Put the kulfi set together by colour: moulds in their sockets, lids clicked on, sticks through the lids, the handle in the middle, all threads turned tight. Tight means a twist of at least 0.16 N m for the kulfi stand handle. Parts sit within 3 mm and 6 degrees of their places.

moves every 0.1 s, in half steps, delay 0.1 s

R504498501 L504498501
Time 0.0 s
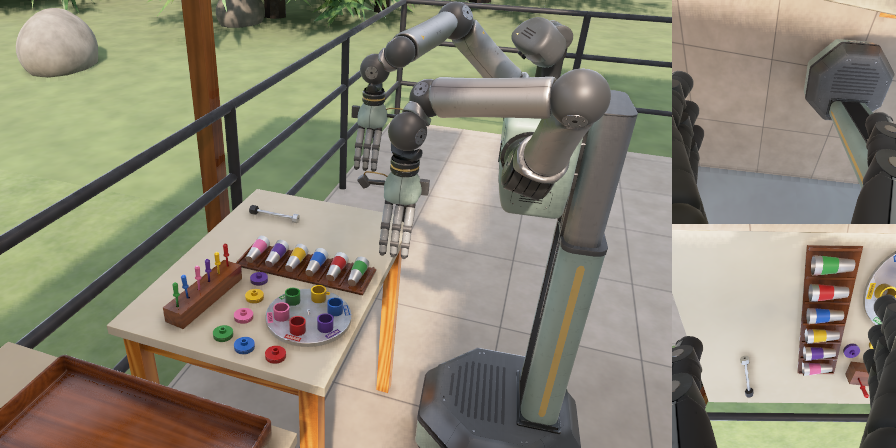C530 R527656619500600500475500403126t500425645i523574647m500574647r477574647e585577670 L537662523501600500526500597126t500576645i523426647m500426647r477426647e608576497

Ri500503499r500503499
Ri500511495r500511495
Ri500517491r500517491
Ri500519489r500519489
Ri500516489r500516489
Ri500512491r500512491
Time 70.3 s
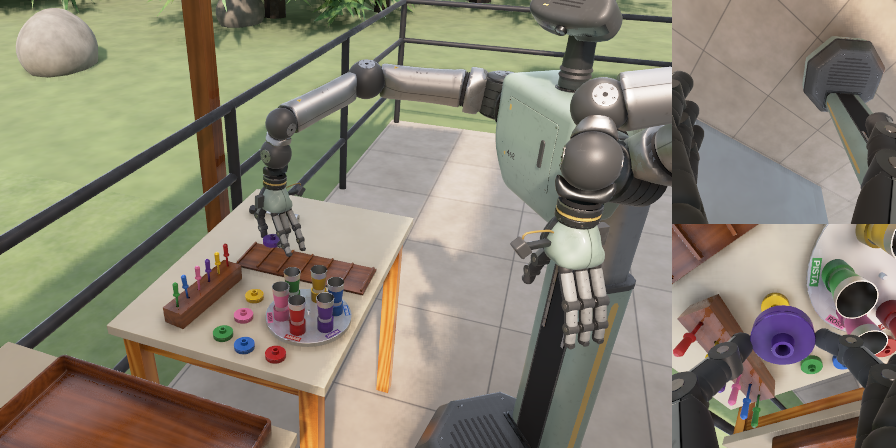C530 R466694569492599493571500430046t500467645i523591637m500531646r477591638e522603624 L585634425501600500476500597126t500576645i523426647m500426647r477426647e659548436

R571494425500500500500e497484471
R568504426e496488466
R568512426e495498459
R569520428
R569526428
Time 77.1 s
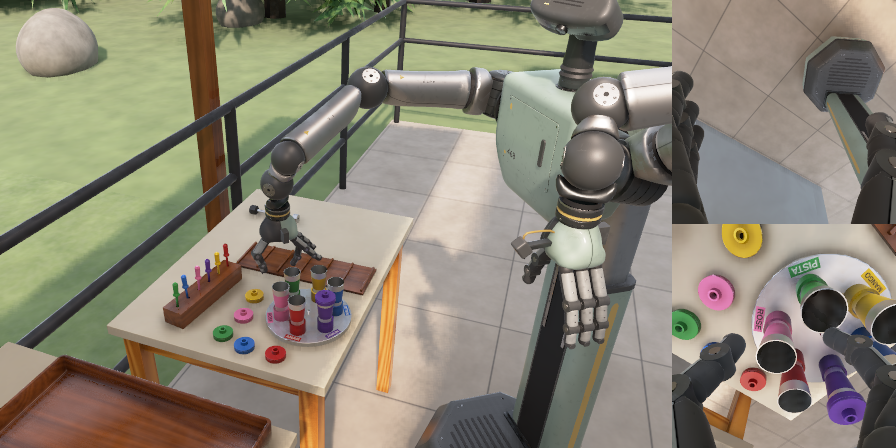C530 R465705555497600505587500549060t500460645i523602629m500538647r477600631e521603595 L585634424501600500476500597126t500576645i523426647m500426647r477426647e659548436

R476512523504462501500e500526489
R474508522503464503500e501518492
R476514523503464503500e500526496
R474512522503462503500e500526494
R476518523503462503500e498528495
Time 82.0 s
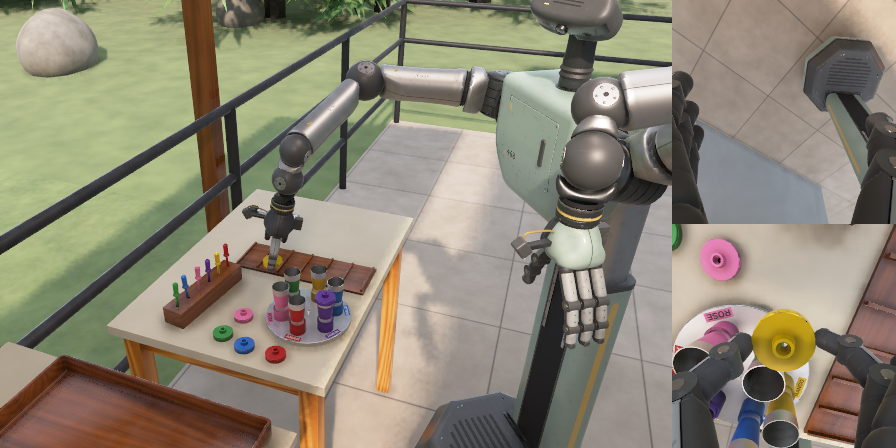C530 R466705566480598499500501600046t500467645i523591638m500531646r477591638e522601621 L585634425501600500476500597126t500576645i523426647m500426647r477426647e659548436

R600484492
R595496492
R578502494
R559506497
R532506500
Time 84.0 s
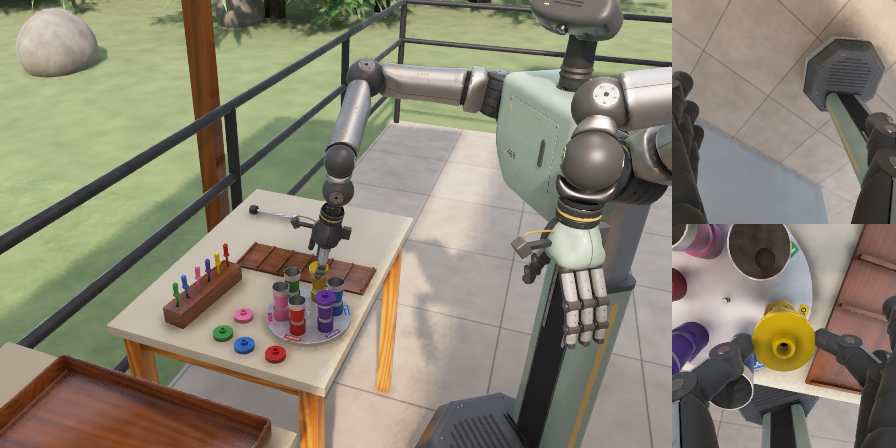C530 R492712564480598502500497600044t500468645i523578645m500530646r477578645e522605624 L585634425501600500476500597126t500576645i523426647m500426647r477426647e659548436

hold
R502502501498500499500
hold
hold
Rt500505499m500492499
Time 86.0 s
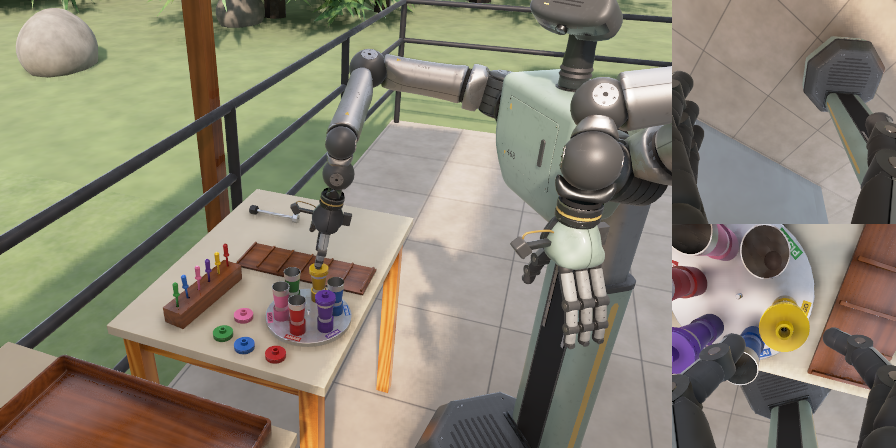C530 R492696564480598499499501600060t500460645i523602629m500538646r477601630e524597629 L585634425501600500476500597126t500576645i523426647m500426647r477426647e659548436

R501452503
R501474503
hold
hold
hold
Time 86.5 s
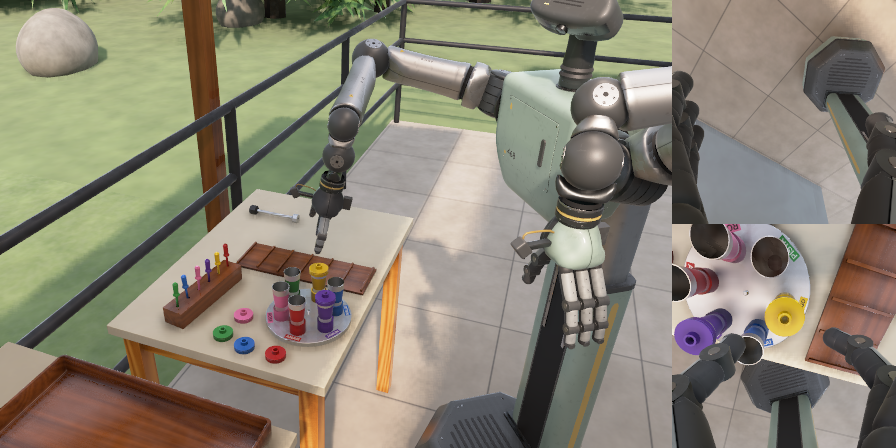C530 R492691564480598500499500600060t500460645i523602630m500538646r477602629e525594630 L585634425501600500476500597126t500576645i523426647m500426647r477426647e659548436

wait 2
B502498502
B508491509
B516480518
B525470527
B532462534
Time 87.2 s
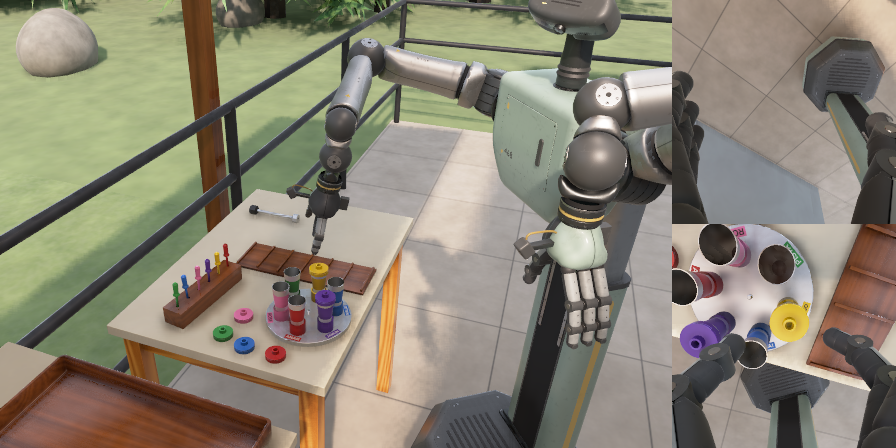C530 R484691562480598499494500600060t500460645i523602630m500538646r477602629e513594630 L584634427500600501471499596126t500576645i523426647m500426647r477426647e657547443

B537457539
B539454541
B540453543
B538456541
B535460537
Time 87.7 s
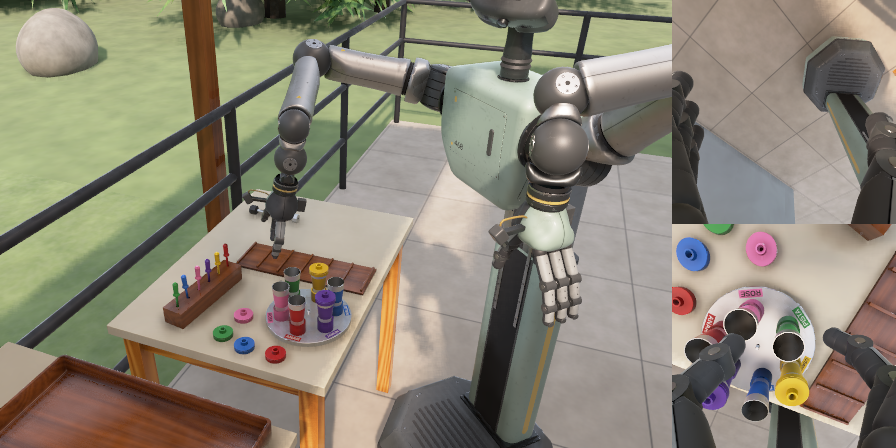C530 R457692556481598495479501598060t500460645i523602630m500538646r477602629e476594627 L576634439501600500456500590126t500576645i523426647m500426647r477426647e647548465

B529467531
B521475523
B513485514
B505494506
hold
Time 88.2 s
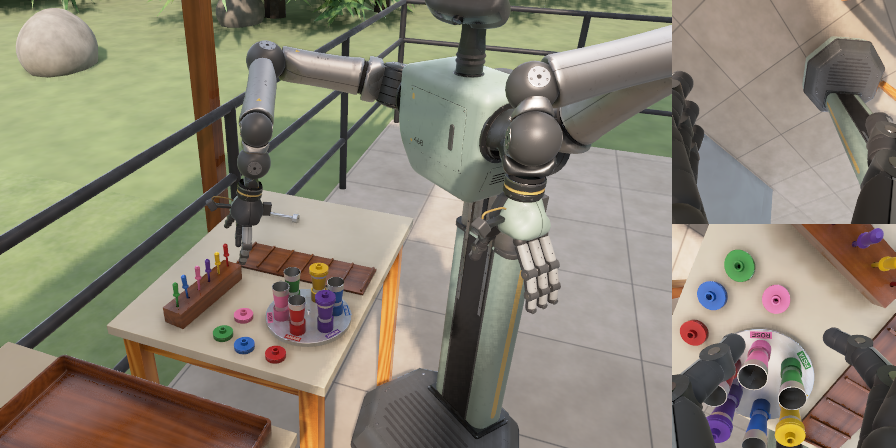C530 R444692551482598494472501596060t500460645i523602630m500538646r477602629e457594623 L571633443501600500450500586126t500576645i523426647m500426647r477426647e641548475

hold
hold
hold
hold
hold
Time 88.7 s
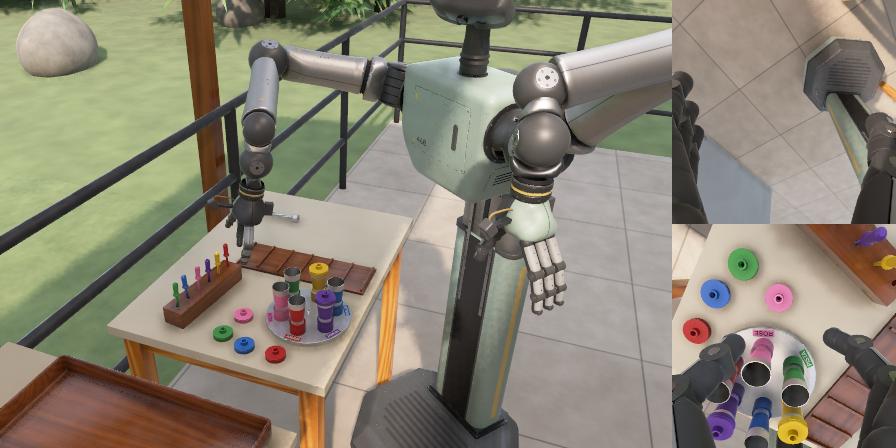C530 R445692550481598494472500596060t500460645i523602630m500538646r477602629e458594623 L572634443501600501450500586126t500576645i523426647m500426647r477426647e641548474

hold
hold
hold
R494518487501500498500
R485540473502500494500
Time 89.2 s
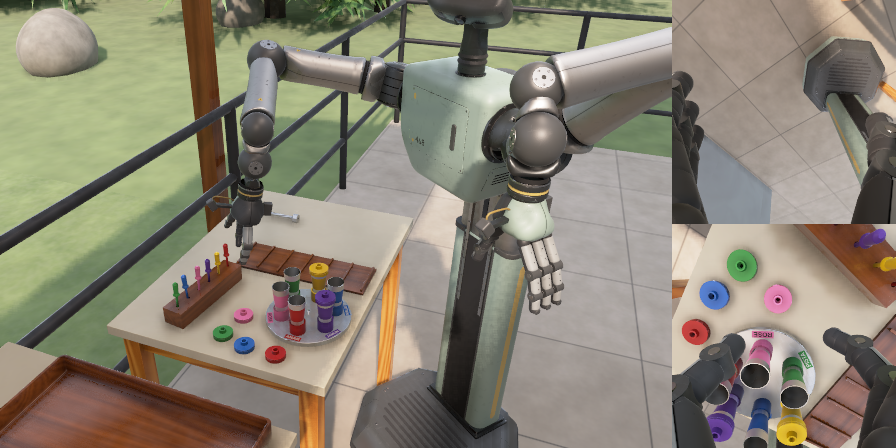C530 R445692550481598494472500596060t500460645i523602630m500538646r477602629e458595622 L573634443500600501450500586126t500576645i523426647m500426647r477426647e641548475

R479558461504502491500
R476570452503502488500
R477576450503500488500
R476578452503500488500
R478576453503502488500
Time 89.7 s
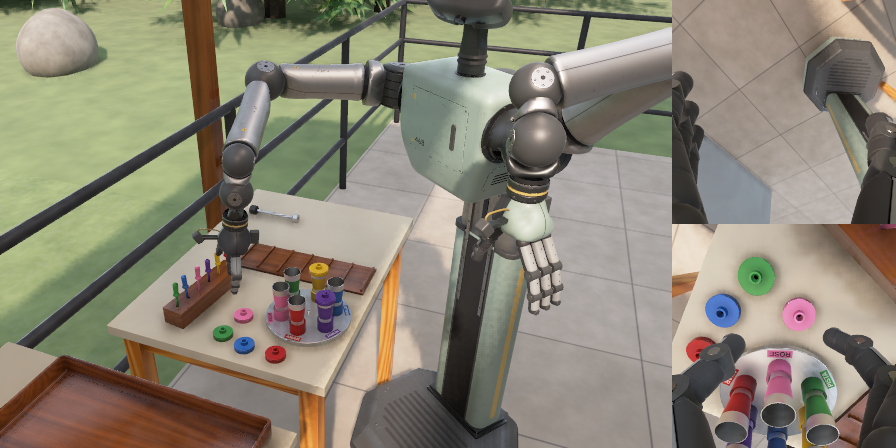C530 R438713536493600498472500596060t500460645i523602630m500538646r477602629e459608603 L572634443501600500450500586126t500576645i523426647m500426647r477426647e641548475

R479574455502502490500
R483562466501502492500
R488548480
R493524491500500500500
R497506501500500500500
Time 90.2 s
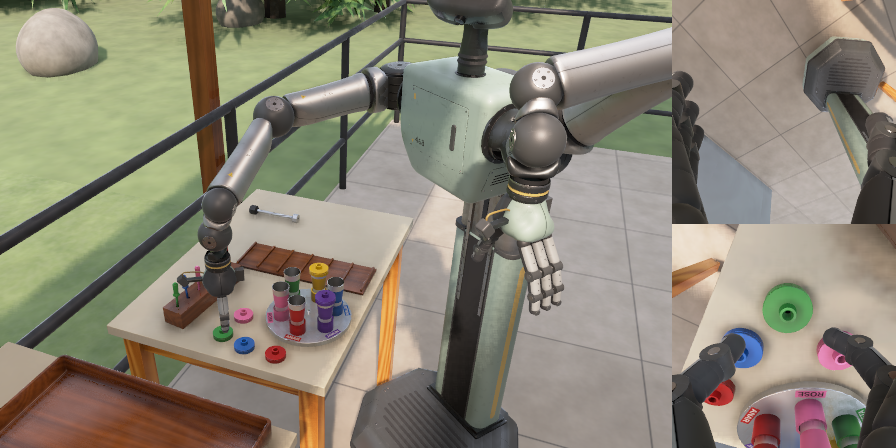C530 R434728528500600500473500596060t500460645i523602630m500538646r477602629e466621586 L573634442501600501450500586126t500576645i523426647m500426647r477426647e641548475

hold
hold
hold
hold
R499514504
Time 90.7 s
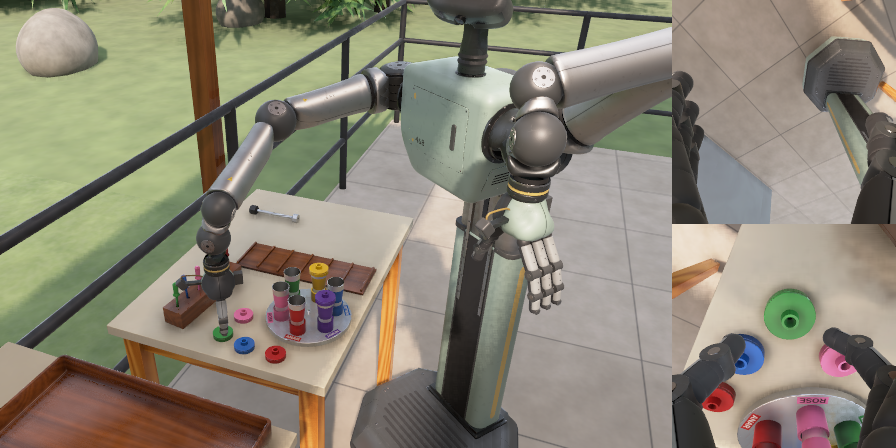C530 R434728528500600500474500596060t500460645i523602630m500538646r477602629e466621586 L573634443501600501450500586126t500576645i523426647m500426647r477426647e641548475

R497528507
R498538510
R500536506
R500530504
R501520503
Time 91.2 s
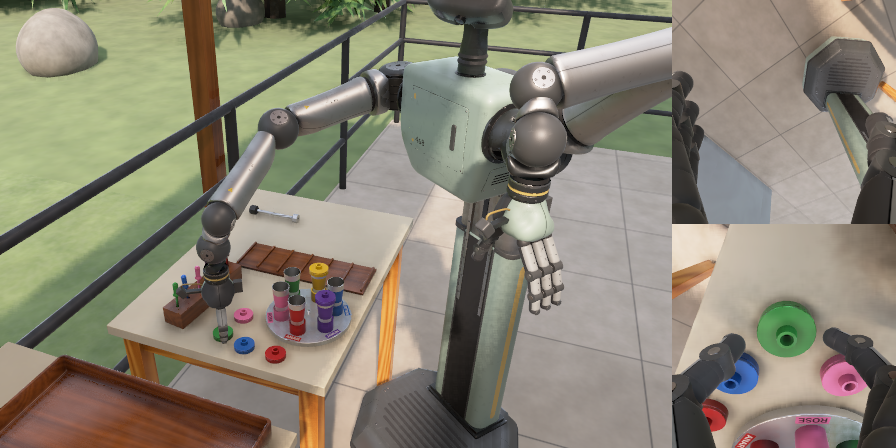C530 R433737529500600500474500596060t500460645i523602630m500538646r477602629e468627584 L573634443501600501450500586126t500576645i523426647m500426647r477426647e641548475

R501510503
hold
hold
hold
Rt500503500m500497500
Rt500507500m500493500
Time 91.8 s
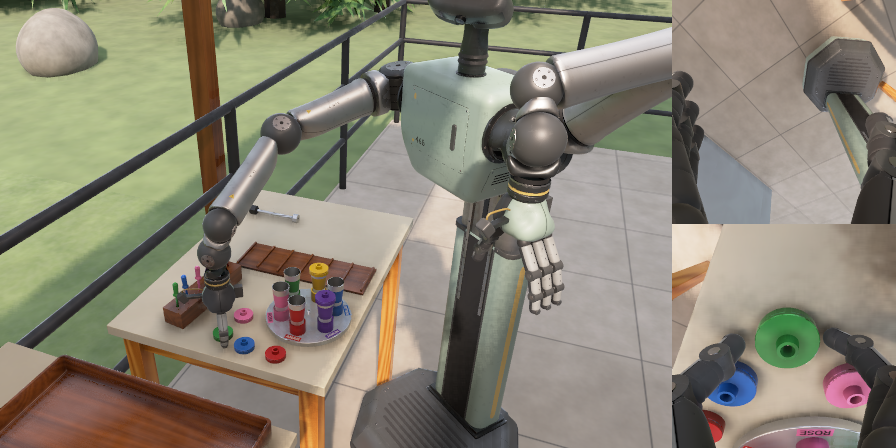C530 R433738529500600500474500596060t500460644i523602630m500538646r477602629e469628583 L573634443501600501450500586126t500576645i523426647m500426647r477426647e641548475

Rt500510500m500490500
Rt500502500m500499500
Rt500504500i500499501m500494499r500500501
Rt500507499i500495504m500490498r500497503
R504486506i500492506r500494505
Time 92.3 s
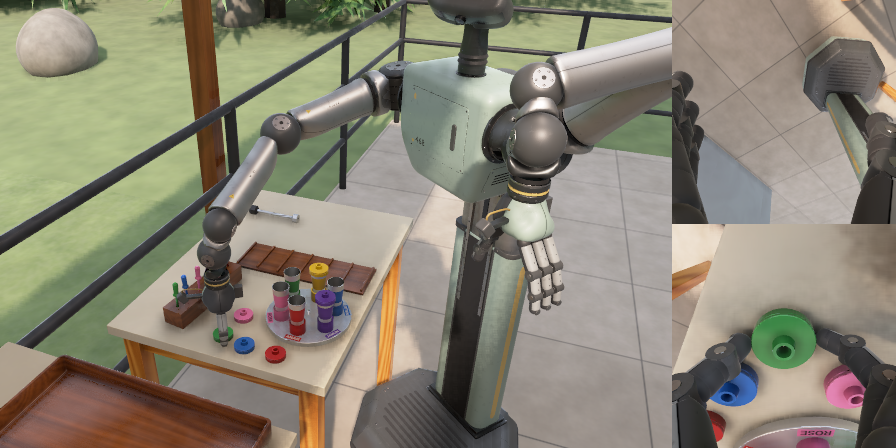C530 R433738529500600500473500596045t500466644i523599632m500529646r477601631e469628583 L573634443501600501450500586126t500576645i523426647m500426647r477426647e641548475

R505460509t500508499m500492499r500494505
R514432514i500494505m500492499r500494505
R530414527i500493504m500491499r500494505
R547414538i500493504r500493505
R557422546i500493504r500493504
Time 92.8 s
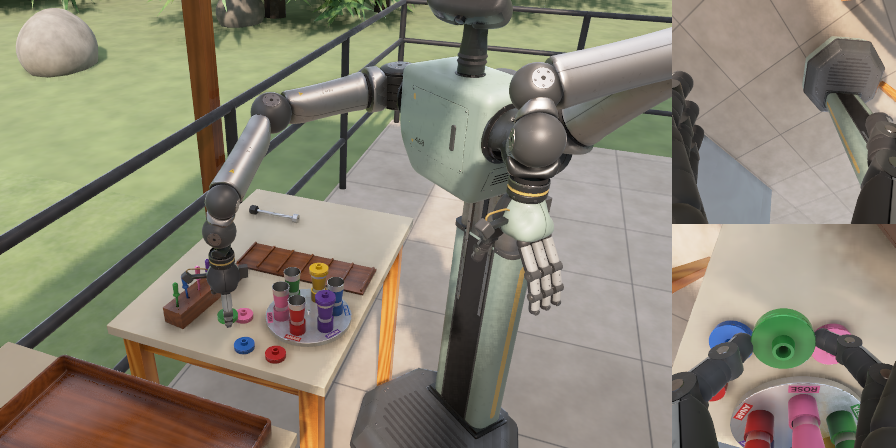C530 R441719535499600500474500596045t500467645i523588640m500530646r477591638e461614597 L573634443501600501450500586126t500576645i523426647m500426647r477426647e641548475

R566432552i500493504r500493504
R570442556i500493504r500493504
R576452558i500493504r500493504e488464562
R577458561i500495502r500493504 Le494498498
R579464561e497476551
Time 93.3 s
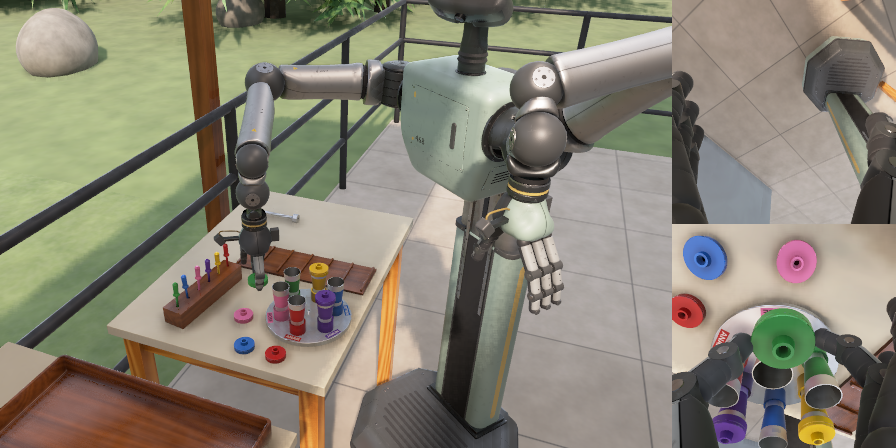C530 R461705550499600499474500596045t500467645i523579645m500530646r477581644e457604616 L573634443501600501450500586126t500576645i523426647m500426647r477426647e641547474

R580474564e502468539
R570484556e503468531
R554504543
R535510527
R515506512
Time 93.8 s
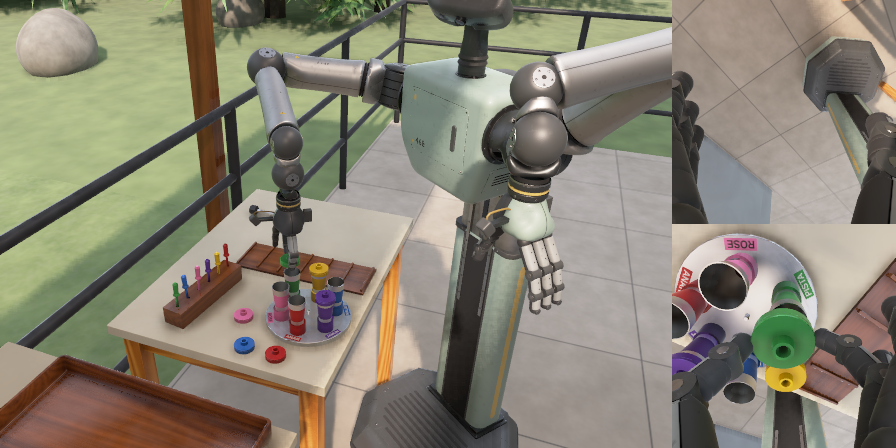C530 R475703561499600500474500596045t500467645i523578645m500530646r477579645e457600625 L573634443501600500450500586126t500576645i523426647m500426647r477426647e641548475

hold
hold
hold
R500506500506500502500
R499514497514500503500
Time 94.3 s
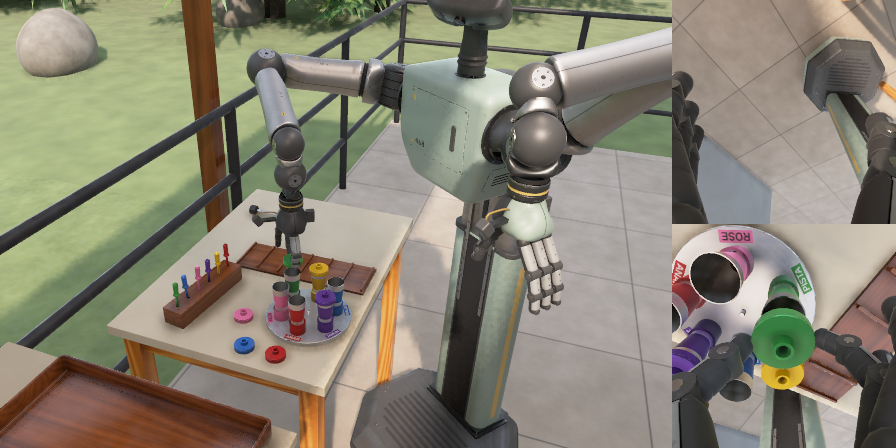C530 R475704561499600502474498596045t500467645i523578645m500530646r477579645e457600623 L573634443501600500450500586126t500576645i523426647m500426647r477426647e641548475

R500520496516500504500
R498522493515500506500
R501522498511500504500
R501520503
R500512506
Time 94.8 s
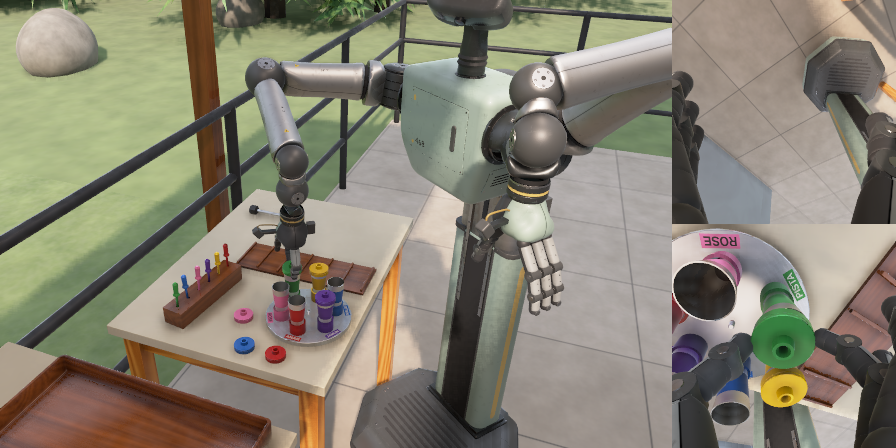C530 R475710560496599513474486596045t500467645i523578645m500530646r477579645e458603611 L573634442501600501450500586126t500576645i523426647m500426647r477426647e641548475

R499506508494500500500
R499506508486500497500
R500506506481500495500
R500508506484500496500
R502510505490500498500
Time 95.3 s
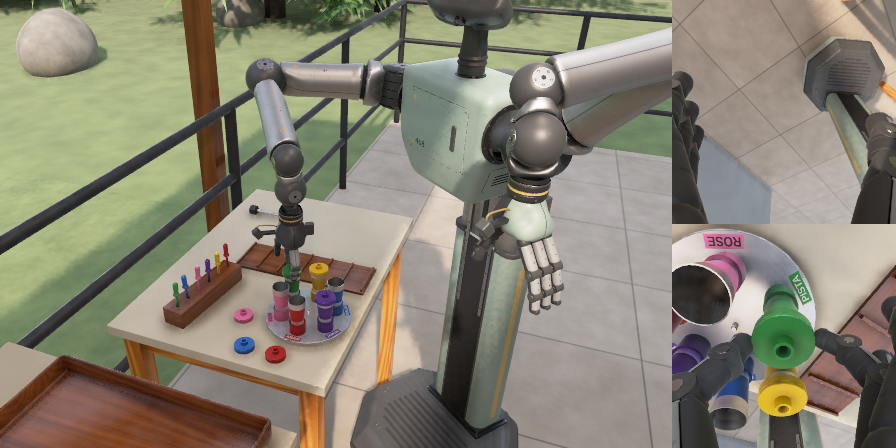C530 R474713561499600501474498596045t500467645i523578645m500530646r477579645e457605621 L573634443501600500450500586126t500576645i523426647m500426647r477426647e641548475

R501506503494500498500
R501502503
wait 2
Rt500503500m500495499
Rt500499500m500499500
Rm500501500
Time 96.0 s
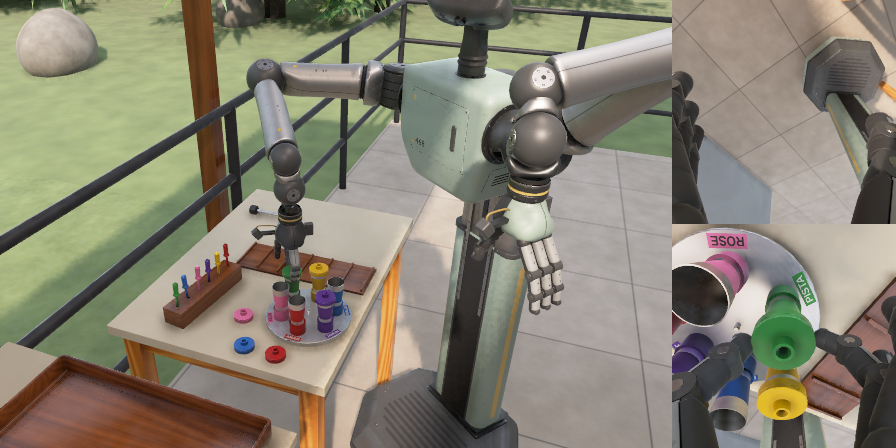C530 R474713561500600500474500597046t500466645i523578645m500531646r477579645e456606623 L573634443501600501450500586126t500576645i523426647m500426647r477426647e641548475

Rt500499500
Rt500499500m500501500
Rt500499500m500501500
Rt500495500i500502499m500506500r500502499
Rt500494500i500512494m500507500r500512493
Ri500517491r500517490
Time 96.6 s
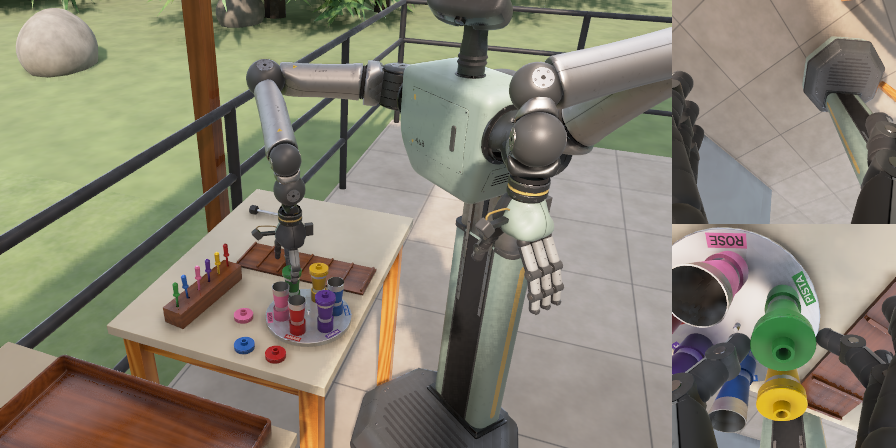C530 R474713561500600500474500597055t500463645i523581643m500536646r477582643e456606623 L573634443501600501450500586126t500576645i523426647m500426647r477426647e641548475

Rt500497500r500517489
Ri500512491m500501500r500511492
Rr500506495
R499486502i500506495r500504496
R499466502i500504496r500503497
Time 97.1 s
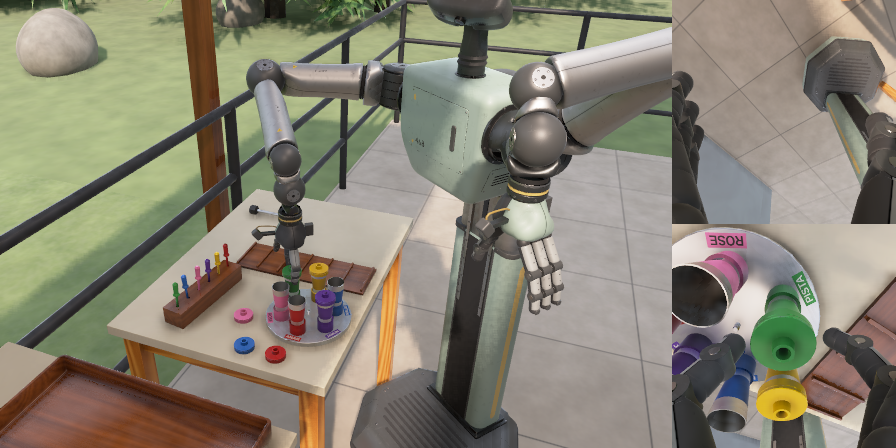C530 R474712561500600500474500597060t500460645i523600631m500538646r477600632e456605623 L573634443501600501450500586126t500576645i523426647m500426647r477426647e641548475

R485458494r500504497
R462464483
R437482473i500504496r500503497
R423508465i500504496e500496472
R420530464
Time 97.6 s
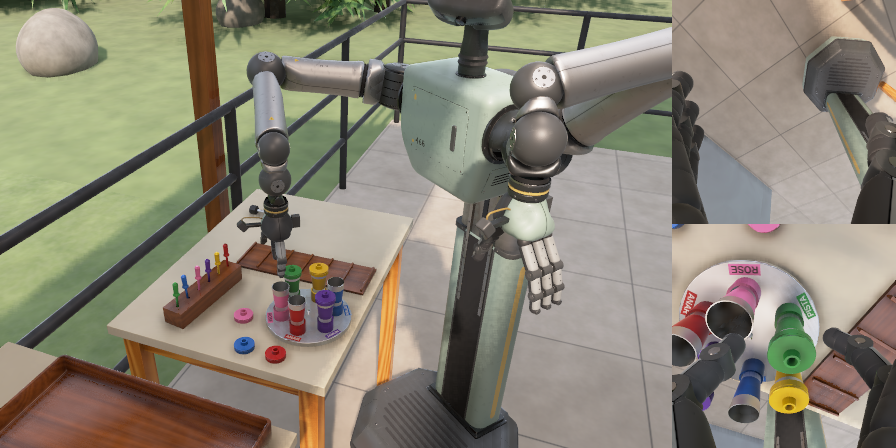C530 R459707554500600500474500597060t500460645i523599632m500538646r477602629e457601621 L573634443501600500450500586126t500576645i523426647m500426647r477426647e641548475

R423546465
R434560472
R447568477
R461568485i500504496
R479558494
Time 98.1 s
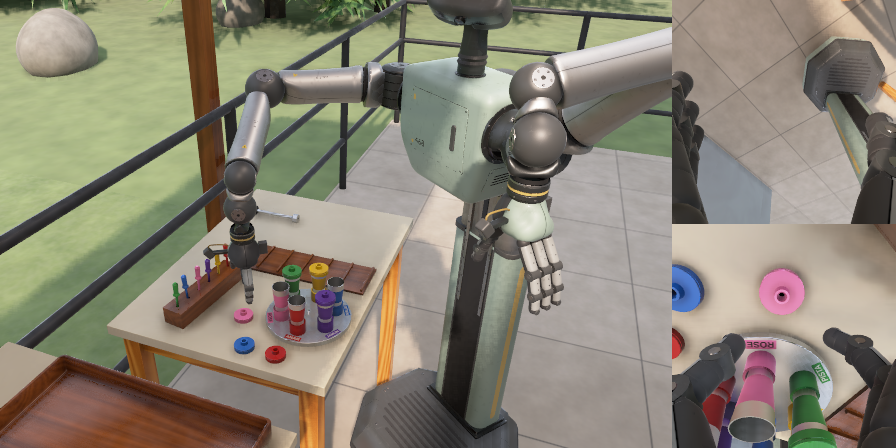C530 R444724547501600500474500597060t500460645i523598633m500538646r477602629e458611609 L573634443501600501450500586126t500576645i523426647m500426647r477426647e641548475

R494538500
Ri500504496
R501502503
hold
hold
R501514503i500506494
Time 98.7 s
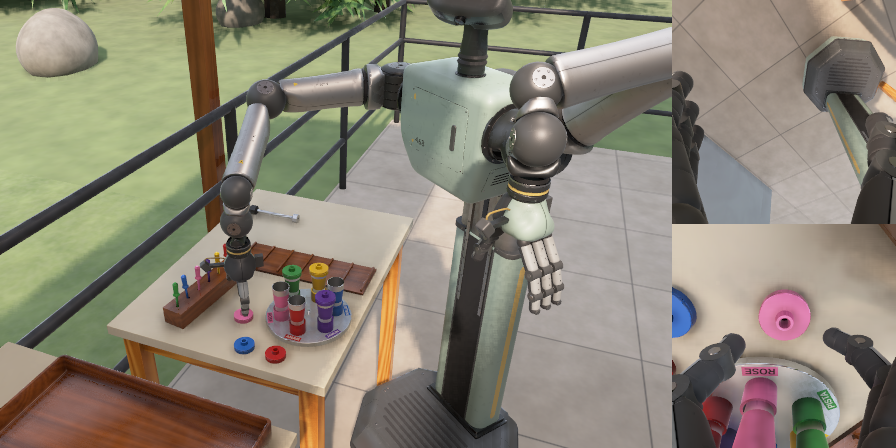C530 R444728547500600500474500597060t500460645i523598633m500538646r477602629e458615608 L573634443501600501450500586126t500576645i523426647m500426647r477426647e641548475

R499530502
R499538502i500504496
R502536501i500504496
R502528501
R501520503i500504496
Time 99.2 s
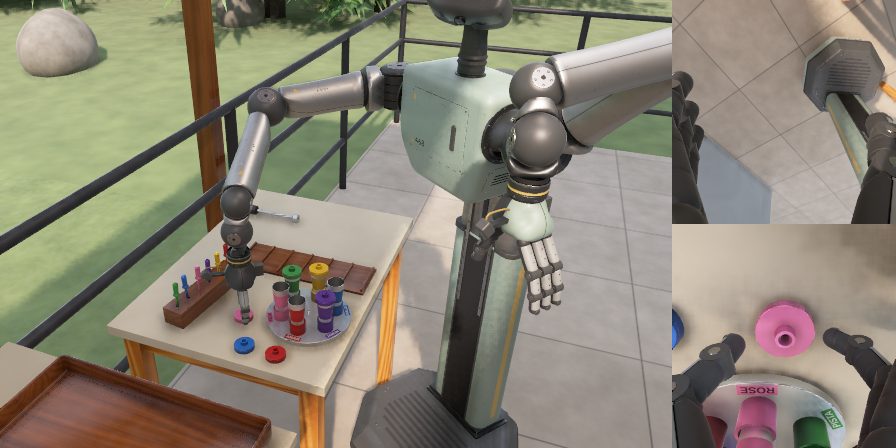C530 R444736547500600500474500597060t500460645i523598633m500538646r477602629e459621605 L573634443501600501450500586126t500576645i523426647m500426647r477426647e641548475

R501508503
R501502503
hold
Ri500504496
Rt500502500m500498500
Rt500505500m500495500
Rt500509500m500491500
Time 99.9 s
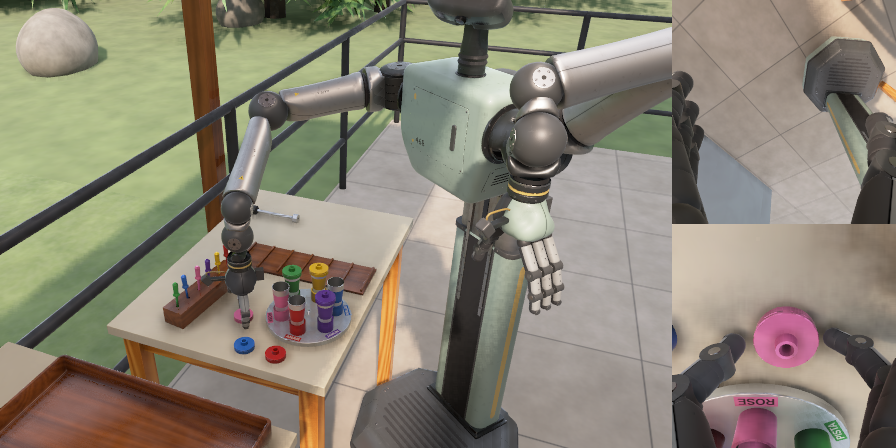C530 R443738547500600500474500597059t500461645i523598633m500538646r477603629e459621605 L573634443501600501450500586126t500576645i523426647m500426647r477426647e641548475

Rt500512500m500488500
Rt500503500m500496500r500499501
Rt500506499i500502498m500492498r500495504
R502500505500498500500t500506499i500498502m500491498r500494505
R502482505500492500500t500507499i500495504m500490498r500494505
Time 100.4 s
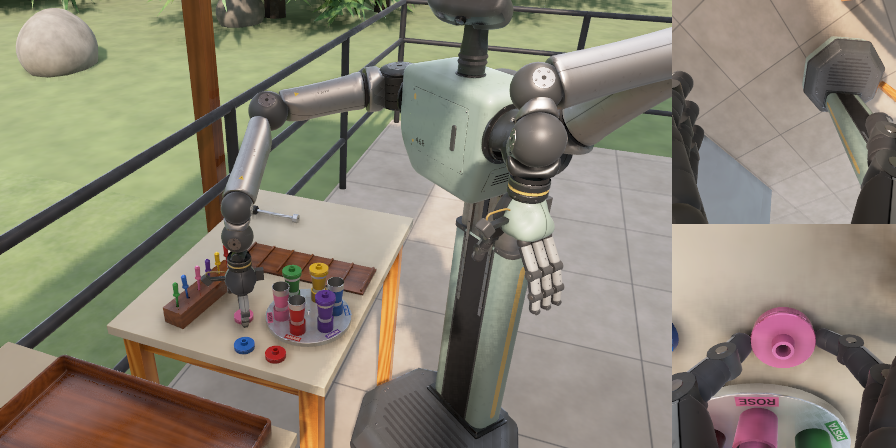C530 R444738546500600499473501596046t500466645i523596635m500530646r477599632e459621605 L573634443501600501450500586126t500576645i523426647m500426647r477426647e641548475

R503460503502486501500t500507499i500495504r500494505
R504446501502478501500t500507499i500495504r500494505
R507442503500470500500r500493505
R510442502500466500500i500497502r500493504
R513446501500466500500
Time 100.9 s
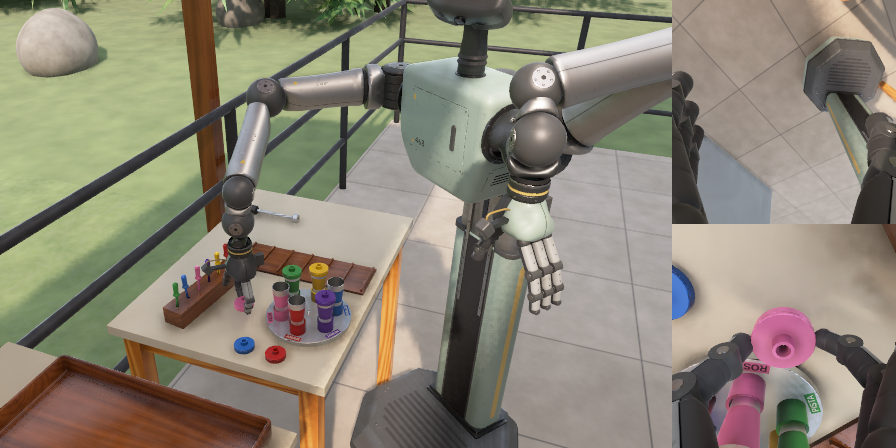C530 R445725547499600500452500588046t500467645i523590639m500530646r477589640e458611608 L573634443501600501450500586126t500576645i523426647m500426647r477426647e641548475

R517450500501466498500r500494503
R519452501501466498500i500498501r500493504
R522456500500466500500
R526458500500466500500i500498501r500494503
R532460500500464500500i500497502e504460500
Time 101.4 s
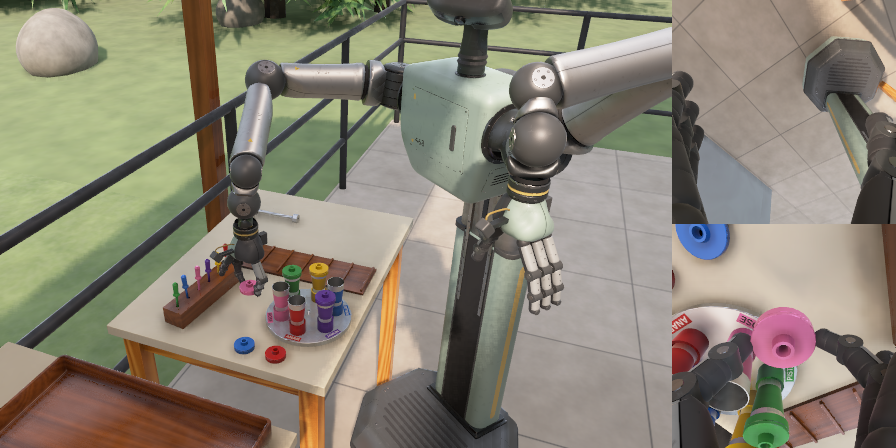C530 R450712546499600500426500568046t500467645i523587641m500530646r477580644e458601609 L573634443501600501450500586126t500576645i523426647m500426647r477426647e641548475

R534462501500464500500
R539466500500466500500
R543470500500468500500
R548474498500468500500i500501499r500499500
R551480496500468500500
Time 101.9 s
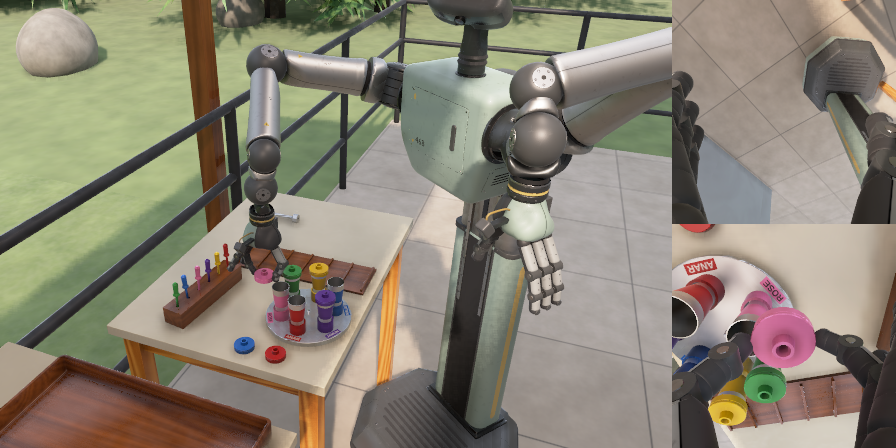C530 R463703545499600499407499537046t500467645i523585642m500530646r477578645e459592609 L573634443501600501450500586126t500576645i523426647m500426647r477426647e641548475

R544492498500472500500i500500499
R532504500501480498500i500498501
R519506501501490498500i500496502
Ri500495502
hold
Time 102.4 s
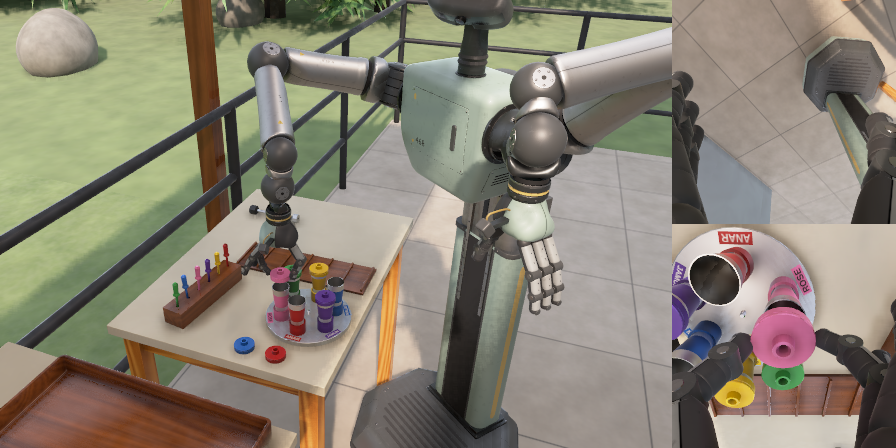C530 R469704544499600500403499526046t500467645i523580644m500530646r477577645e460591607 L572634443501600501450500586126t500576645i523426647m500426647r477426647e641548475

Ri500497501
hold
R501498503
R501502503500500504500
R503510503503500510500
R506518502503500514500
R506522502502498516500
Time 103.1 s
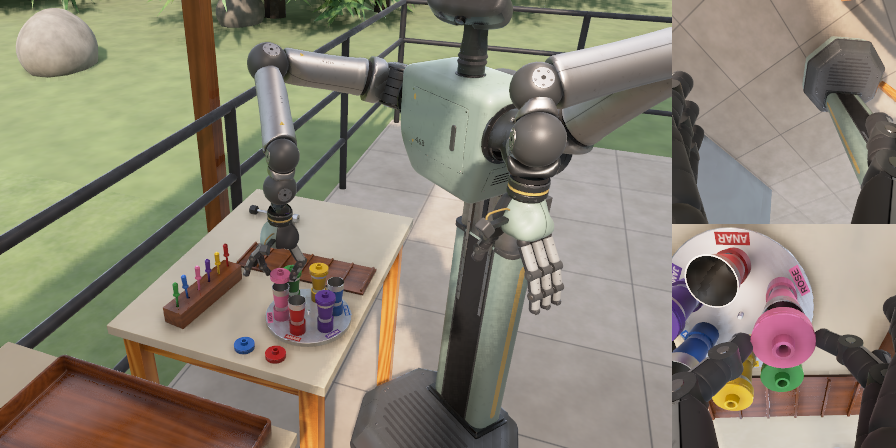C530 R469705545495600501403495526046t500467645i523579644m500530646r477577645e461592604 L573634443501600501450500586126t500576645i523426647m500426647r477426647e641548475

R506522502501498513500
R506520502501500509500
R500516504499500502500
R496508505499500497500
R494504504497500492500
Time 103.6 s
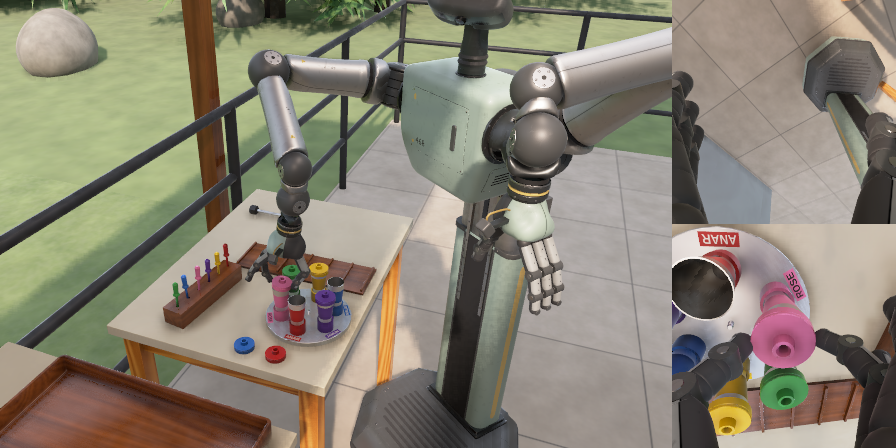C530 R469711545487599502404487525046t500467645i523579644m500530646r477577645e461595600 L573634443501600501450500586126t500576645i523426647m500426647r477426647e641548475

R497506503495500485500
R497508503495500481500
R499510504495500485500
R499508504498500493500
hold
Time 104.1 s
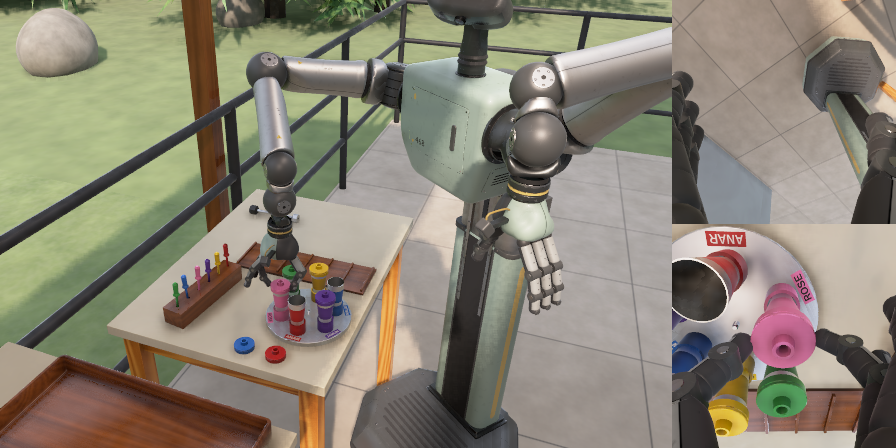C530 R468713545500600498403500525045t500467645i523579644m500530646r477577645e459598606 L572634443501600501450500586126t500576645i523426647m500426647r477426647e641548475

hold
R501502503
hold
Rt500503500m500495500
Rt500499500m500499500
Rm500501500
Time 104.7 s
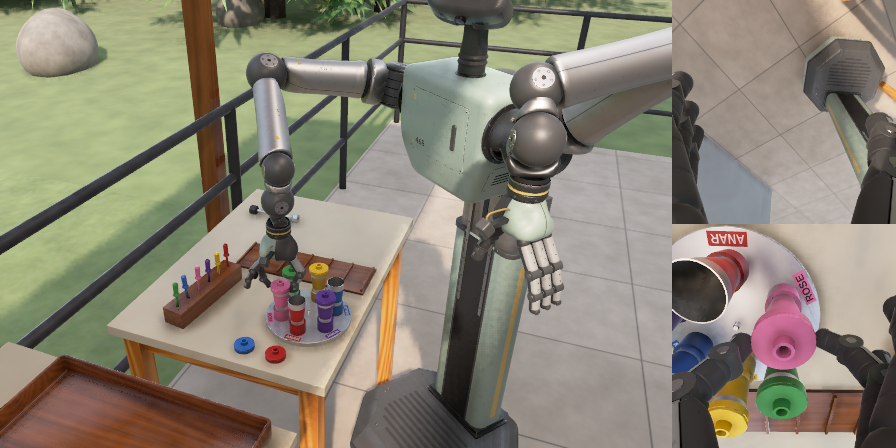C530 R469713545500600498403500525047t500467645i523579644m500531646r477577645e459598606 L573634443501600501450500586126t500576645i523426647m500426647r477426647e641548475

Rt500499500
Rt500499500m500501500
Rt500499500m500501500
Rt500495500i500502499m500505500r500502499
Rt500494500i500512494m500505500r500512494
Rt500495500i500514492m500505500r500517491
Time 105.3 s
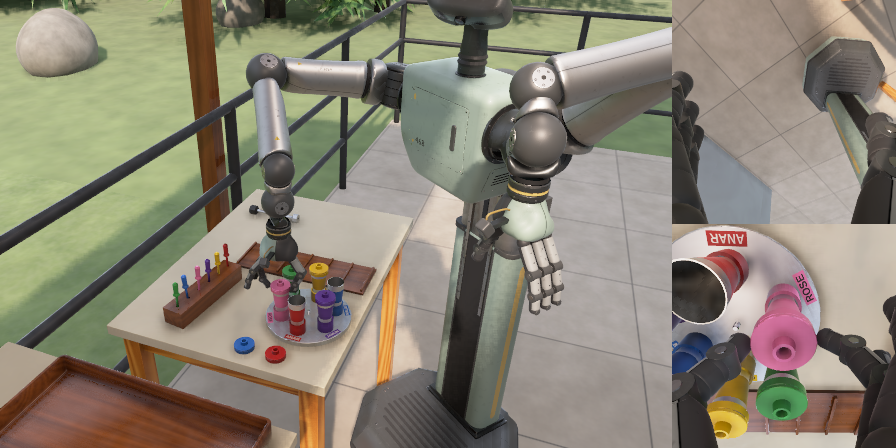C530 R469713545500600499403500525055t500463645i523582643m500536646r477581643e459598606 L573634443501600501450500586126t500576645i523426647m500426647r477426647e641548475

Ri500513492r500514492
Rt500499500i500513491r500513491
Ri500510492r500509492
R499488502498502499500r500507494
R500470500498506499500i500503497
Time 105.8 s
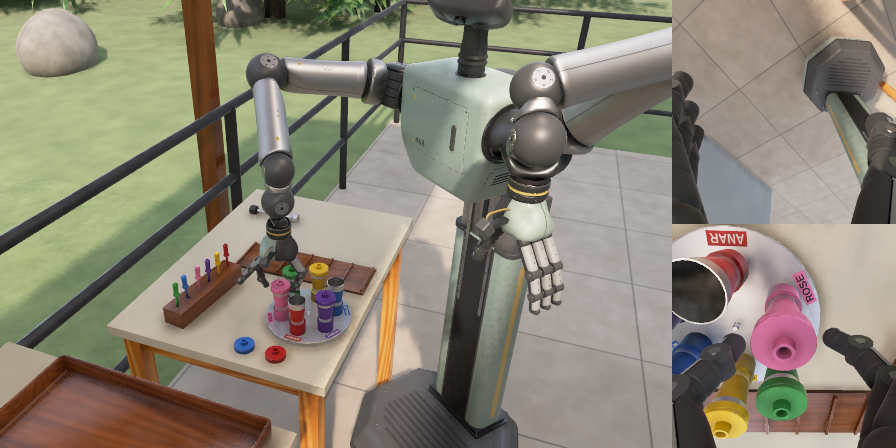C530 R469713545500600499403500525060t500460645i523600631m500538646r477599632e459597606 L573634443501600501450500586126t500576645i523426647m500426647r477426647e641548475

R493468491500514500500i500502498r500504496
R480484475500524500500
R473502466500532500500
R472512463500536500500
R473516466500536500500
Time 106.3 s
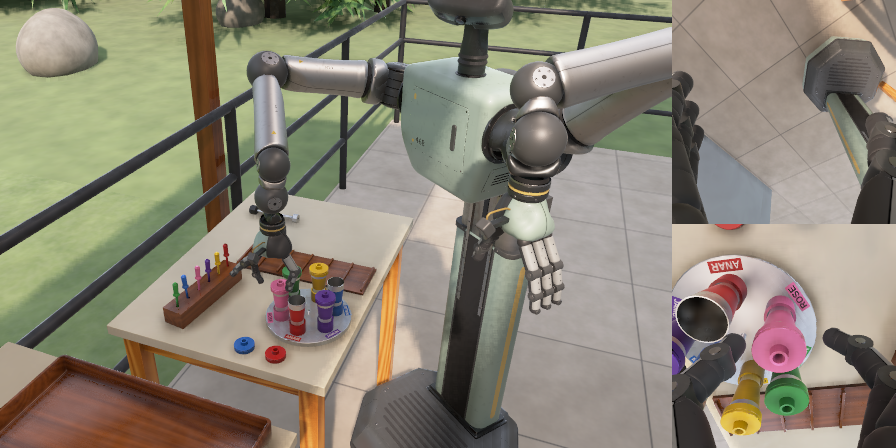C530 R464709539500600498410501544060t500460645i523602629m500538646r477599632e460598602 L573634443501600501450500586126t500576645i523426647m500426647r477426647e641548475

R476516469500534500500
R479516472500534500500
R479518472500536500500
R477520472499536502500
R479522472499536502500
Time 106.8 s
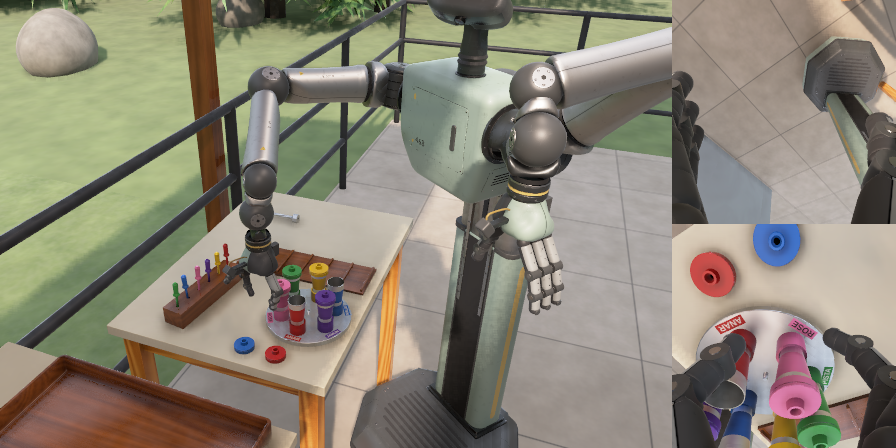C530 R456715529500600499433500574060t500460645i523602629m500538646r477599632e462606594 L573634443501600500450500586126t500576645i523426647m500426647r477426647e641548475

R479524472500536500500
R478524474500534500500
R480528475500534500500
R478532474499536502500
R483532478499532502500
